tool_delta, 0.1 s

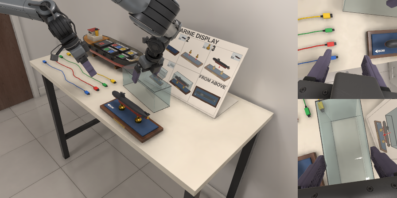R -7 538 949, -24 90 35, 82 0 57, 94. L -238 502 934, 40 91 13, 45 -8 -89, 66. Base. Camera 636, 1 57 82, 100 -2 0

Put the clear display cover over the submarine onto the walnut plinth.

R499500500500500500483 L500500500 B500500500
